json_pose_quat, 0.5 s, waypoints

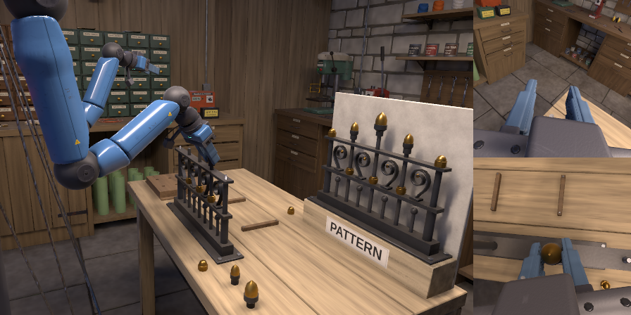R 522 -74 282, 54 15 -83, 26 -97 0, 26. L 493 496 526, 79 54 -29, 57 -82 0, 40. Base. Camera 76 -1082 573, 45 85 -25, 89 -46 3
{"right": {"position": [0.522, -0.074, 0.282], "rotation": [0.040, -0.947, -0.125, -0.292], "gripper": 0.026}, "left": {"position": [0.493, 0.496, 0.526], "rotation": [0.177, -0.766, -0.238, -0.570], "gripper": 0.040}, "base": [0.000, 0.000, 0.000]}

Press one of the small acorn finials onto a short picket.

{"right": {"position": [0.521, -0.074, 0.269], "rotation": [0.041, -0.947, -0.125, -0.292], "gripper": 0.000}}
